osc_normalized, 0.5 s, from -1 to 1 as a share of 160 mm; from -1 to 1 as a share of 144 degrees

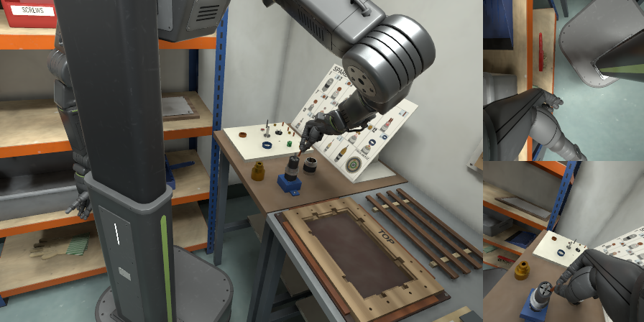R 244 -329 941, -17 24 -96, 76 64 3, 0, tips 12 33 104, 14 43 105, 5 38 54, -9 35 48, -18 35 44. L -111 273 624, -81 -5 -58, -56 -18 81, 81, tips 13 10 103, 18 -89 104, 3 -90 105, -11 -90 102, -24 -88 86. Base. Camera -521 -512 1375, 75 37 -55, 49 -87 9

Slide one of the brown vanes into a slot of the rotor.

[-0.008, 0.020, -0.030, 0.001, 0.001, -0.035, 1.00, 0.000, 0.000, 0.000, 0.000, 0.000, 0.000, 0.000, 0.000, 0.000, 0.000, 0.000, 0.000, 0.000, 0.000, 0.000, 0.000, 0.000, 0.000, 0.000, 0.000, 0.000, -1.00, 0.000, 0.000, 0.000, 0.000, 0.000, 0.000, 0.000, 0.000, 0.000, 0.000, 0.000, 0.000, 0.000, 0.000, 0.000, 0.000, 0.000, 0.000]
